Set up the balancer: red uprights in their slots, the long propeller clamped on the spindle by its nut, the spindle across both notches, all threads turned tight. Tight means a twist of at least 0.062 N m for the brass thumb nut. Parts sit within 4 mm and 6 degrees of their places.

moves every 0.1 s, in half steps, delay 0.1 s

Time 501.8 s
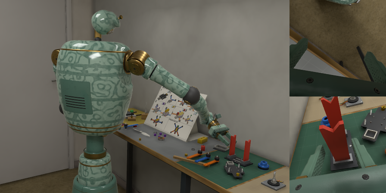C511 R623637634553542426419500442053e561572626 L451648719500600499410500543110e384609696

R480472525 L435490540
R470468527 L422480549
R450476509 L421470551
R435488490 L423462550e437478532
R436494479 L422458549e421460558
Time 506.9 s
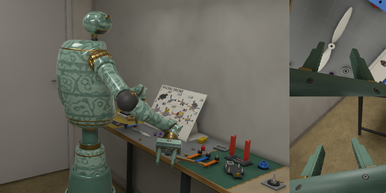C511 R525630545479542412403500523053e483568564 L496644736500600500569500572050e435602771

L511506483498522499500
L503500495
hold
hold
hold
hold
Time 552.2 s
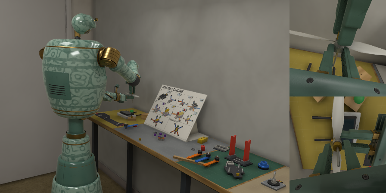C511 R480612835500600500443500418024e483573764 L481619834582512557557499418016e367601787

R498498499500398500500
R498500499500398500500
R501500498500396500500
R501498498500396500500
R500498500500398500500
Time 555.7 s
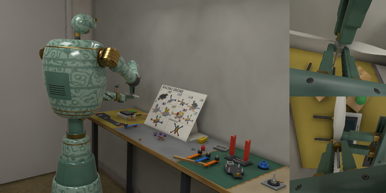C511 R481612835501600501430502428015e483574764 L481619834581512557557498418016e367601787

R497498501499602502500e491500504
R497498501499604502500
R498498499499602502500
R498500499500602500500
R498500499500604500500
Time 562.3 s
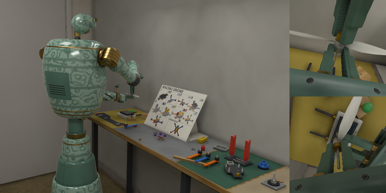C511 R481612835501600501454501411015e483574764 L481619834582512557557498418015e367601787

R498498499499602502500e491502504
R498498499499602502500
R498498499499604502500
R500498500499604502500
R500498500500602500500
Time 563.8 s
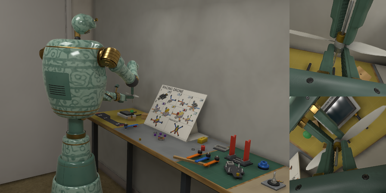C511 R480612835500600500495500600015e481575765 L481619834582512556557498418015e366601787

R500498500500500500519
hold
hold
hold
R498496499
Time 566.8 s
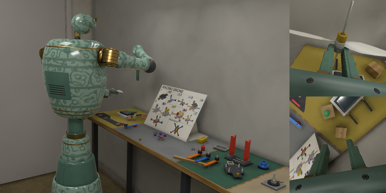C511 R491582821501600500495500600034e510548754 L449612844582512557557499418015e334601797

hold
hold
hold
B499497496
B496492490
B494487483
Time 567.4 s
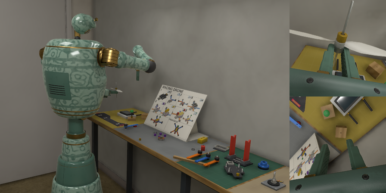C511 R491582820501600500496500600034e510548753 L449612844582512556557499418015e334600797

B491482477
B489478470
B486473464
B484469459
B482466455
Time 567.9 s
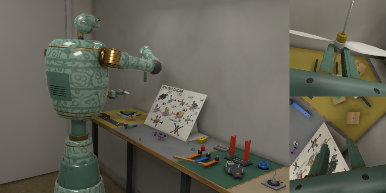C511 R507582800501600500506500600034e519548732 L467612829587512548548499412015e348600793

B480463450
B479461448
B479459446
B478458444
L498500499 B477458443
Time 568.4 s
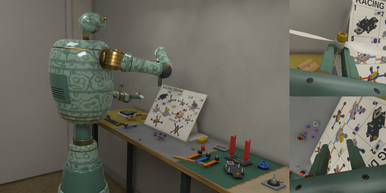C511 R532582757501600500525500597034e531548688 L499612792595512530531499405015e375600780

B477458443
B478459445
B479460447
B481463451
B482466454
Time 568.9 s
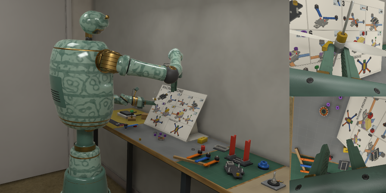C511 R550582704500600500545500589034e534548637 L525612746599512510510499400015e401601761

B484469459
B486473464
B489477470
B491482476
B494487482
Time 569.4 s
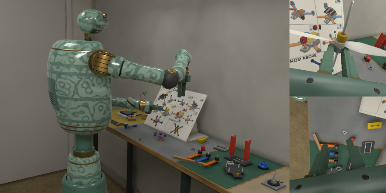C511 R555582665500600500558500582034e530548602 L537612710599512495495499400015e417601744

B496492490
B499497496
B502498497
B505496493
B507492487
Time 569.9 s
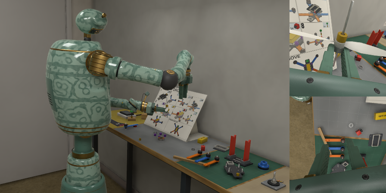C511 R556582656501600500561500579034e528548593 L539612702599512491491499400015e421601739

B510489482
B513486478
B516484473
B518481469
B521479465
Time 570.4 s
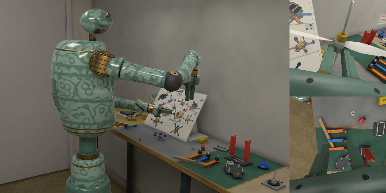C511 R565582643501600500567500575034e532548582 L551612689598512484484499401015e436601736

B522477463
B523475460
B525473456
B526472455
B527471454
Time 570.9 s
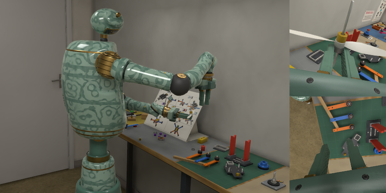C511 R579582613500600499577500564034e538548558 L573612662594512469469499405015e465601725

B528471452
B527471453
B527471453
B527471454
B526472455
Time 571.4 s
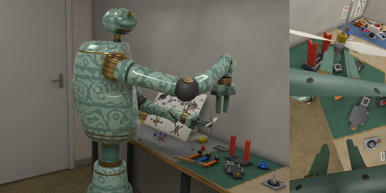C511 R590582575500600500587500549034e540548529 L593612624587512453452499412015e498601705

B525473456
B524475459
B522477462
B520479466
B518481469
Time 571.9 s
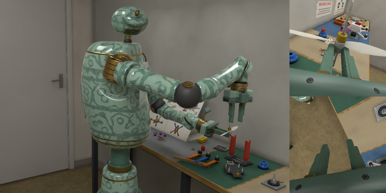C511 R594582540500600500594500534034e537548502 L605612587578512439439499421015e525601683

B516483472
B513486477
B511489482
B508492487
B505495492
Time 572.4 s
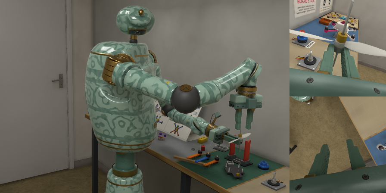C511 R594582518500600500597500525034e533548487 L609612565572512432431499427015e539601668

hold
hold
hold
L508500527512500511500
L519502553527500521500
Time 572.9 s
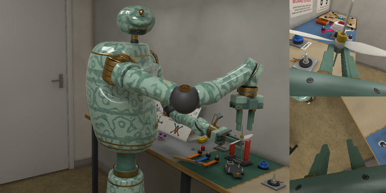C511 R593582516500600499597500523034e532548484 L609612562571512431430499428015e541601666

L527504576540502531500
L531504591547502539500
L531500603553502544500
L530498609557504546500
L530496614556504548500
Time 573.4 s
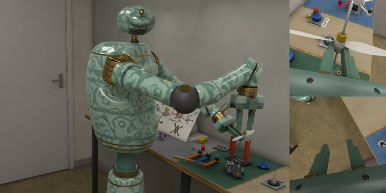C511 R594582516500600499597500523034e532548484 L616613582560555442429505430015e562575683

L532496615556504548500
L528498613554506547500
L527500614551506548500
L526508612551506548500
L527512610550508547500
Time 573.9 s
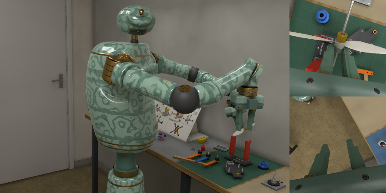C511 R594582516500600499597500523034e532548484 L624614613524595480422506437015e573551685

L522514594540506540500
L517514575531504530500
L509510546520502518500
L503502520
L500498504502500501500
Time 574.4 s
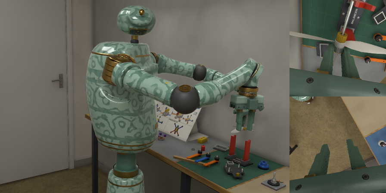C511 R594582516500600499597500523034e532548484 L630618635492599512418500442015e579548672

hold
hold
L495506493
L490514485
L486520479500502500500
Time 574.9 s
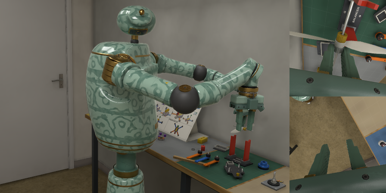C511 R594582516500600499597500523034e532548484 L630619635491599513418500442015e579548672

L485524474
L484526471499500502500
L484526475
L489524483
L493520492
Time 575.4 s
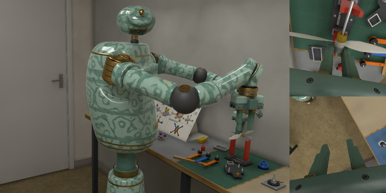C511 R594582516500600499597500523034e532548484 L626625629490599513418499443015e579552668

L496514498
L500510500
L500508500
L500506500
hold
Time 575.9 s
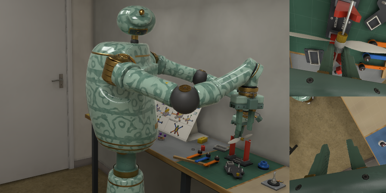C511 R594582516500600499597500523034e532548484 L625630628490599512418499443015e579554667

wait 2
L497500501
L497502501
hold
L500502500
hold
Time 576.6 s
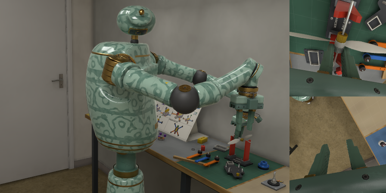C511 R594582516500600499597500523034e532548484 L625630628490599513418499443015e578554667

L500502500500500500500
hold
L500500500500500500517
hold
hold
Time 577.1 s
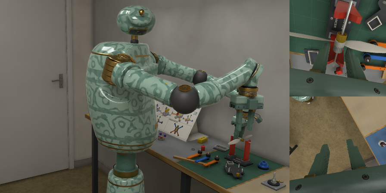C511 R594582516500600499597500523034e532548484 L625631628490599513418499443032e579555666

hold
L497498501
L496488503
L496476503
L496462503e503472515
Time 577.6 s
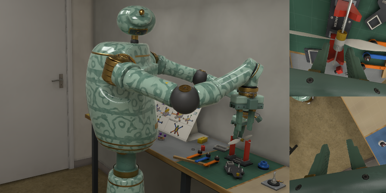C511 R594582516500600499597500523034e532548484 L625629628490599513418499443032e579554667

L497446505
L498428504
L499418497
L508418484
L518428471
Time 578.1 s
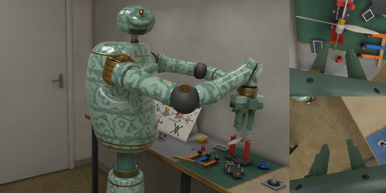C511 R594582516500600499597500523034e532548484 L625611628490599513418499443032e580545671

L522446464
L521464466
L513482480
L503494495
hold
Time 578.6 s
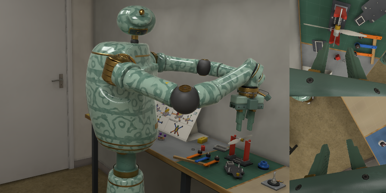C511 R594582516500600499597500523034e532548484 L630601620490599513418499443032e582539662

L499500502
hold
hold
L500500500
hold
